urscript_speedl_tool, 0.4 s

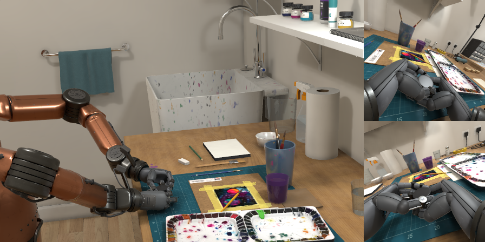R -78 634 1397, 33 38 86, 93 -1 -36, 21, tips 11 13 103, 20 44 105, 6 50 105, -9 37 47. L -80 607 1376, 23 30 -93, -97 -1 -25, 17, tips 11 -14 103, 15 -47 103, 5 -40 52, -8 -37 47. Camera 656, -2 28 96, 100 6 0

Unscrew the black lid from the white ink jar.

speedl(in_tool([0.000, 0.000, 0.000, 0.00, 0.00, 0.00]), a=5) # right
rq_move(236) # right
set_thumb([0.000, 0.000, 0.000]) # right
set_index([0.000, 0.000, 0.000]) # right
set_middle([0.000, 0.000, 0.000]) # right
set_ring([0.000, 0.000, 0.000]) # right
speedl(in_tool([0.000, -0.012, -0.005, 0.56, 0.02, -0.16]), a=5) # left
rq_move(251) # left
set_thumb([0.002, -0.001, -0.001]) # left
set_index([0.000, 0.000, 0.000]) # left
set_middle([0.000, 0.000, 0.000]) # left
set_ring([0.000, 0.000, 0.000]) # left
